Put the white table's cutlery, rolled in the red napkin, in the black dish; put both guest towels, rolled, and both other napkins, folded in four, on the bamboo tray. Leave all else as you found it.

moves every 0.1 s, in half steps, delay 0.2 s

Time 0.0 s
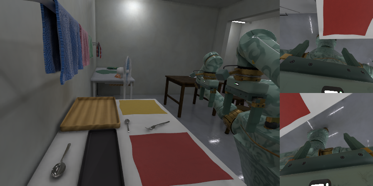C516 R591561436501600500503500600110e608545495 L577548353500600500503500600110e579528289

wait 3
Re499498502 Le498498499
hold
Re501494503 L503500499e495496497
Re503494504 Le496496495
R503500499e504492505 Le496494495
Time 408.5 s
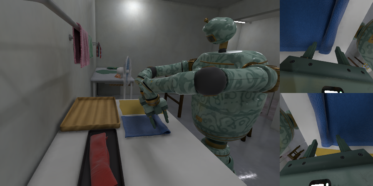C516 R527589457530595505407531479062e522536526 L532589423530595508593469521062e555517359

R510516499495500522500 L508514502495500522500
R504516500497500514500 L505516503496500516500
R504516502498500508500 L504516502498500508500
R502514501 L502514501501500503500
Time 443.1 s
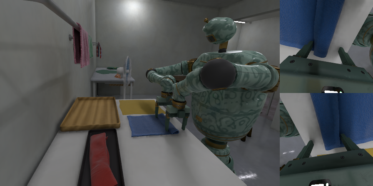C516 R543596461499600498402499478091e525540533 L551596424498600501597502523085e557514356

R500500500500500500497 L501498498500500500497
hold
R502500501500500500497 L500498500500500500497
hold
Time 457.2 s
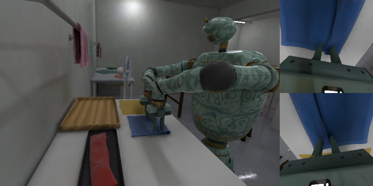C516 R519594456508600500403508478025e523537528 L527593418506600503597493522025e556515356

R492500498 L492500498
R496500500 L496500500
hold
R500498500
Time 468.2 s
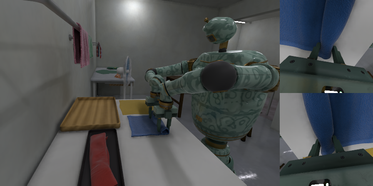C516 R527596457501600499403500478040e524539531 L535596420500600502597500522040e557515355

L504500502
R502498501500500500497 L505500503
hold
R500500500 L503498499
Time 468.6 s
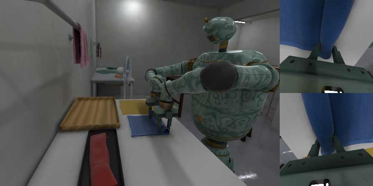C516 R527596458500600498403500478042e524540531 L535596420500600502597500522040e557515355

L503498499
hold
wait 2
R498498499499500497522 L498498499501500498523
R494496499500500496500 L494498499502500496500
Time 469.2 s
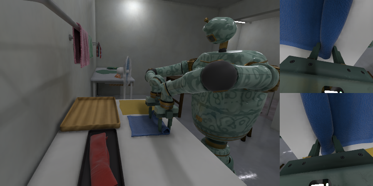C516 R527596458500600499403500478040e524540531 L536596420500600502597500522040e557515355

R490496497502500492500 L488496498501500494500
R489494496502500492500 L486494497502500492500
R488492498502500492500 L484494496502500492500
R486492497501500494500 L484494496501500494500
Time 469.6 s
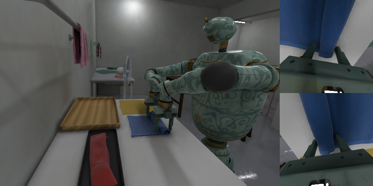C516 R525596457505600499403505477062e524539530 L534595420503600503597496522063e557515355

R483494498 L483492498500500496500
R483494498501500498500 L481492497
R483494498 L482494495
R481494497 L482496495
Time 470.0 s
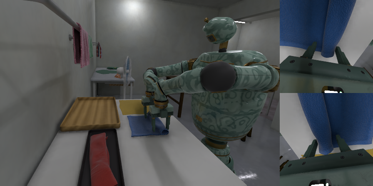C516 R522594456509600500403508477062e523538529 L530594419508600504597492522063e556515356

R482496495 L481496497
R482498495 L481498497
R480498496 L481498497
R480498496 L481498494
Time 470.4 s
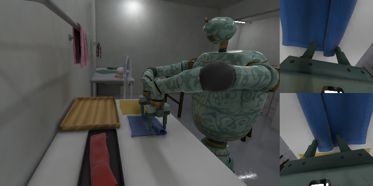C516 R518594455509600500403509478062e523537527 L525593418508600504597492522063e556515357

R481498497 L482498495
R481498497 L481500497
R481498497 L481500497
R480498496 L481498494
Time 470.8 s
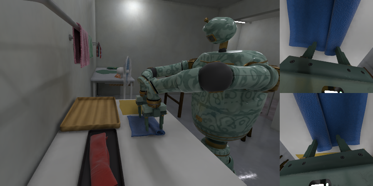C516 R513593454509600500403509478062e522537525 L521593417508600504597492522063e555516358

R480498496 L480498496
R481498497 L481498497
R486498497 L486498497
R490498497 L490498497
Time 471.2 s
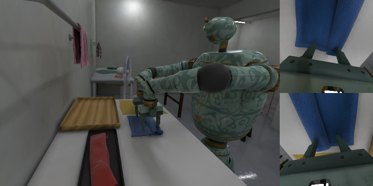C516 R509593453509600500403509477062e522537523 L517593416508600504597491522063e555517359

hold
hold
L500500500
hold
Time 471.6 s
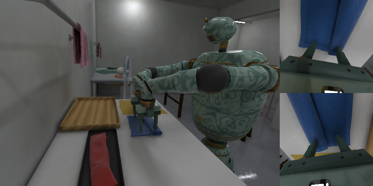C516 R507593453509600500403509478062e522537523 L515592415508600504597492522063e555517359

R500500500 L500498500
R496500500 L496498500
R494498499 L492498498
R488498498 L488500498
R484498496 L486500497
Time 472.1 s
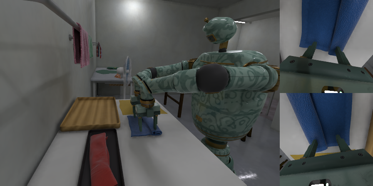C516 R506593453509600500403509477062e522537522 L514592415508600504597492522063e554517360

R482500495 L484498496
R481500497 L484498496
R483498498 L481500497
R484498496 L481500497
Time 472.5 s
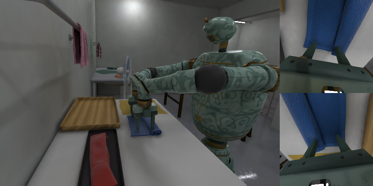C516 R502593452509600500403509478062e522537520 L510592414508600504597492522063e554518361

R486498497 L486498497
R490500497 L490498497
hold
R500500500
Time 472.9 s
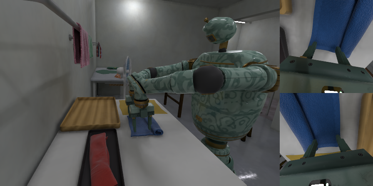C516 R499593451509600500403509478062e522537518 L507592414508600504597492522063e553519363

hold
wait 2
R502490501500500500516 L500490500500500500515
R502482501499500502500 L502482501
R506476501 L508476502499500502500e503476495
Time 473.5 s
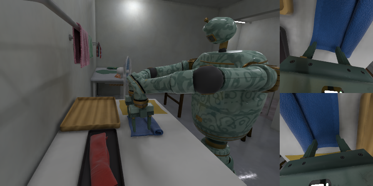C516 R499592451509600500403509478062e521536518 L506592414508600504597492522076e553519363

R514474503500500504500 L514476503498500504500
R522478505 L522478505500500504500
R528486506499500502500 L528486506500500504500
R533490507498500504500 L533490507
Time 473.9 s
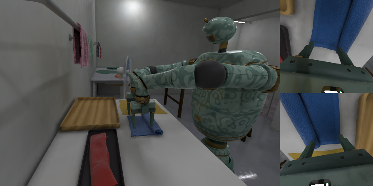C516 R501588452506600500403506478078e521533521 L509587414505600503597494522078e554514361

R535492508e503502520 L535494508499500502500
R536496506501500503500e503504515 L536496508498500504500
R536500506500500504500 L536500508498500504500
R535504508 L535504508500500504500
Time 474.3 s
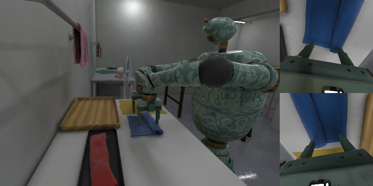C516 R509586453504600499403503478078e521533525 L517586416503600502597497522078e556511358

R532508508498500504500 L533508507
R527516505 L528514506499500502500
R520522504 L522522505499500502500
R512530502 L514528503
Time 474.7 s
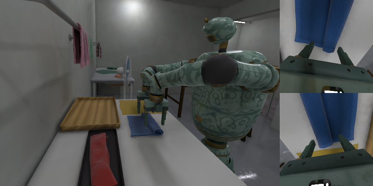C516 R515588455501600498403500478078e522535528 L523588417500600502597500522078e557511356

R506532501 L506532501
R503528499 L504528502
R500520500 L502520501
R502510501501500503500 L503510499
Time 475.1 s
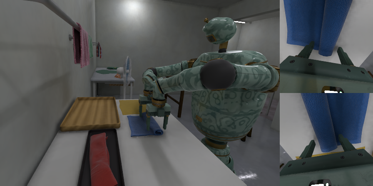C516 R517595455501600498403501478078e523539529 L525594418500600502597500522078e556515356

R502502501
R500498500500500500500 L500500500
hold
hold
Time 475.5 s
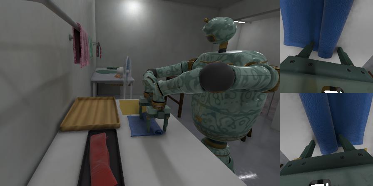C516 R517596455500600498403500478078e524540528 L525596418500600502597500522078e556516356

R503498499500500500497 L502498501500500500497
hold
R502500501500500500497 L502498501500500500497
hold
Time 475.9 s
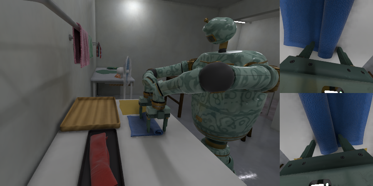C516 R517596455501600498402500478075e524540528 L525596418500600502597500522075e556516356

R502500501500500500497 L500500500500500500497
hold
R500498500500500500497 L501498498500500500497
R500498500
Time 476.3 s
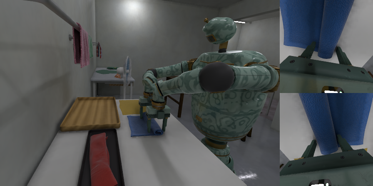C516 R517596455501600498402500478069e524540529 L525596418500600502597500522069e556516356

R500498500500500500497 L502500501499500502497
L502500501
R502500501500500500497 L502498501500500500497
L500498500
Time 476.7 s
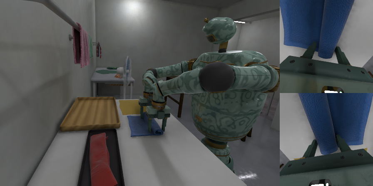C516 R517596455501600498402500478063e524540528 L525596418499600501597500522063e556516356

R501500498500500500497 L500500500500500500497
R501498498
R502498501500500500497 L502498501500500500497
hold
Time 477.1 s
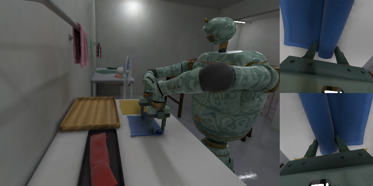C516 R517596455501600498402500478057e524540528 L525596418500600501597500522057e556516356

R500500500499500502497 L500498500500500500497
hold
R500498500500500500497 L500500500500500500497
R502498501
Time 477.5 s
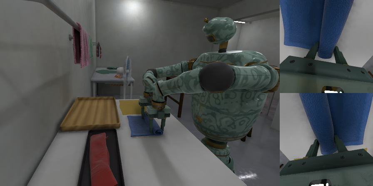C516 R517596455500600498403500478051e524540529 L525595418500600501597500522051e556516356

R502500501500500500497 L502500501500500500497
hold
R500498500500500500497 L503500499500500500497
hold
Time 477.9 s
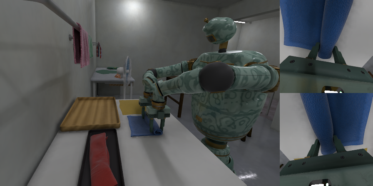C516 R517596455500600498403500478045e524540529 L525596418500600501597500522045e556516356

R500498500500500500497 L500498500500500500497
L500498500
R502500501
R503500499
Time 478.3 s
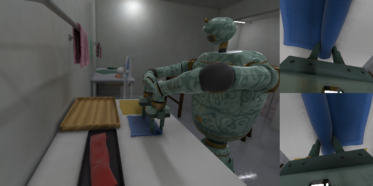C516 R517596455501600498402500478039e524540529 L525596418500600501597500522039e556516356

hold
R503498499
R504498502 L502500501
R504500502
R504500502
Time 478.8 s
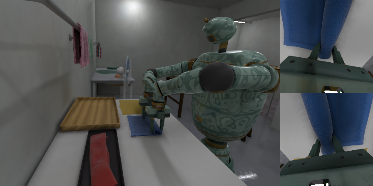C516 R517596455501600498402500478039e524540529 L525596418500600501597500522039e556516356

L502498501
hold
R503498499 L503498499
R504498500
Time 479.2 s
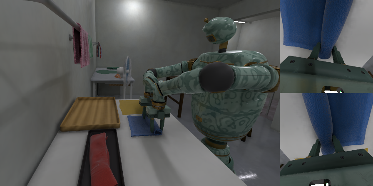C516 R518596455501600498403500478039e524540529 L525596418500600501597500522039e556516356

L502500501
R502500501
hold
hold
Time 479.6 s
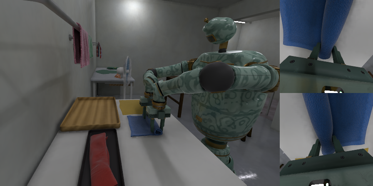C516 R518596455501600498403500478039e524540529 L526596418500600501597500522039e556516356

hold
R498498499501500498523 L498498499501500498523
R492496498500500496500 L494496499502500496500
R486494497502500492500 L489496496501500494500
R483494498503500490500 L484494496500500491500
R484494496502500492500 L483492498503500490500
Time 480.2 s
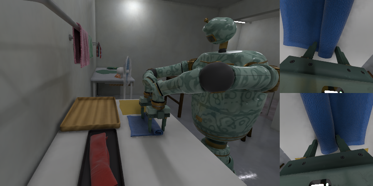C516 R517596455503600499403503478062e523539528 L525595418502600502597498522062e556516357

R484492496501500494500 L483492498504500493500
R482490495 L482490495
R480490496 L481490494
R481492497 L480492496
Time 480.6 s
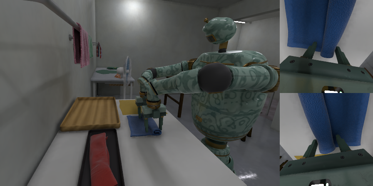C516 R513594454509600500403509478062e522538525 L521594417508600504597491522062e555517358

R481494497 L480496496498500499500
R479496497 L480496496
R477498496 L480496496
R480498496 L480498496
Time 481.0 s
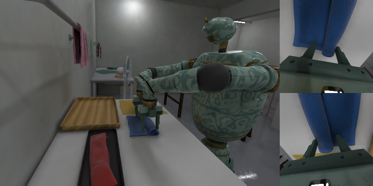C516 R508593453509600500403509478062e522537523 L516592416508600503597491522062e554517360

R481498494 L480498496
R480498496 L478498495
R480498496 L478498495
R478498495 L480500496
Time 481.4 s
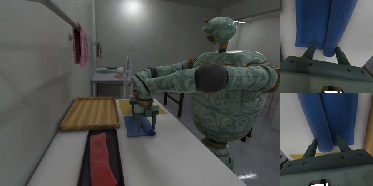C516 R504593452509600500403509478062e522537521 L511592415508600503597491522062e553518361

R478498495 L481500494
R480500496 L481500494
R481500497 L480498496
R483500498 L483498498
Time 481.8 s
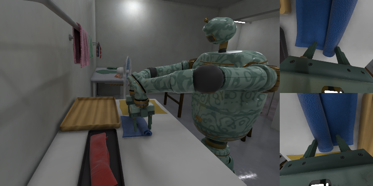C516 R499593451509600500403509478062e521536518 L506592413508600504597491522062e553519363

R488498498 L488498498
hold
hold
hold
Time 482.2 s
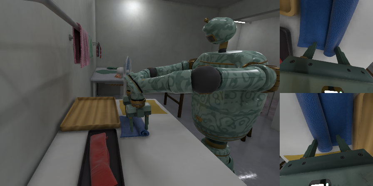C516 R495593450509600500403509478062e521536516 L503592413508600503597491522062e552519365

R497496501499500502500 L498496499500500504500
R496494500499500506500 L496494498499500506500
R494490499499500511500 L494490499498500508500
R492490498499500511500 L492490498498500512500
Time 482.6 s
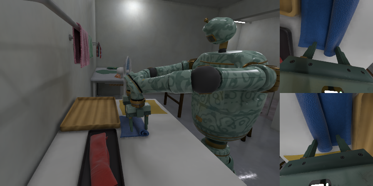C516 R495592450508600500403508478062e521536517 L503592413506600503597493522062e552519364

R490490497497500510500 L489490499498500512500
R489492496496500511500 L488494498497500510500e504488497
R486494497499500511500 L486494497497500510500e499490502
R485496499500500509500 L486494497497500510500e501494498
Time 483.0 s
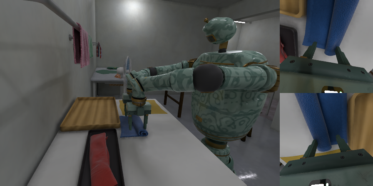C516 R493590450500600498403499478062e521536518 L501590412499600502597501522062e553517363

R486496497498500508500 L486498497498500508500e500498500
R486496497499500506500 L486498497499500506500
R488500498499500506500 L488498498500500504500
R489500496 L489498496500500504500
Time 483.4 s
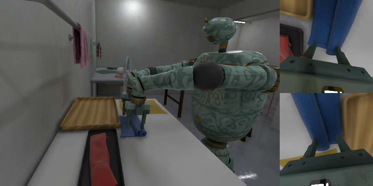C516 R489590449493600497403493478062e521536518 L497589412492600500597508522062e553516364

R490498497499500502500 L490500497
R494498499499500502500 L494500499499500502500
L497498501
R499500502
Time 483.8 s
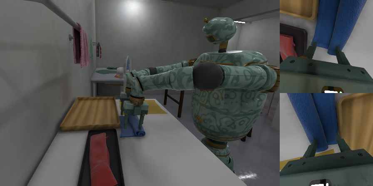C516 R487590448491600496403490478062e521536517 L495589411490599500597510522062e552517364

hold
hold
hold
R496498498499500502500 L495500497499500502500
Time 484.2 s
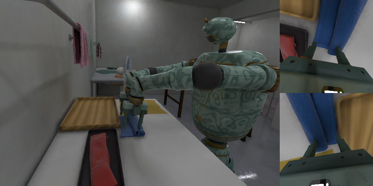C516 R486590448491599496403490478062e521536517 L494589411490599499597510522062e552517364

R490498497 L489500496
R486500497501500503500 L486500497501500503500
R488500498 L488500498
R494498499499500502500 L494498499499500502500
R498498499
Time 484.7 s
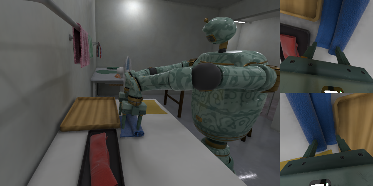C516 R484590448489599496403489478062e521536515 L492589410488599499597512522062e552517365

hold
L500500500
hold
hold
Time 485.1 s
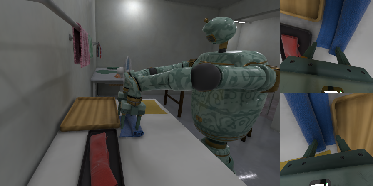C516 R483590448489599496403488478062e521536516 L491589410488599499597512522062e552517365

R502492501500500500514
R504484500
R508476502
R511476504
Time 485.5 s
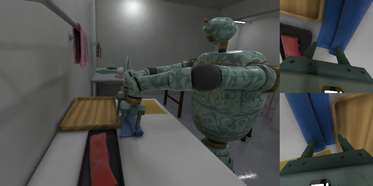C516 R484588447489599495403488478076e521536516 L491589410488599499597512522062e552517365

R520482504
R527490505
R528500506
R528510506501500498500
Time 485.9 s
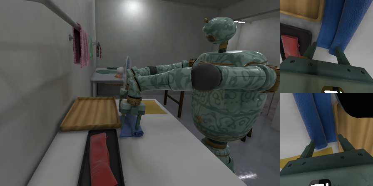C516 R488585448489599496403488478076e521533519 L491589410488599499597512522062e552517365

R522520505
R517528502
R509534500501500498500
R503532499
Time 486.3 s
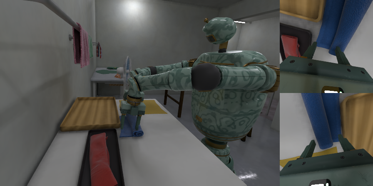C516 R492589450489599496403489478076e521536521 L491589410488599499597512522062e552517365

R502526501
R502518501
R502510501
hold
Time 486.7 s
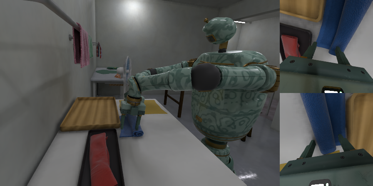C516 R493595450490599496403490478076e522539520 L491589410488599499597512522062e552517365

hold
R500498500
R500498500500500500497 L502498501500500500510
L502492501
L502486501
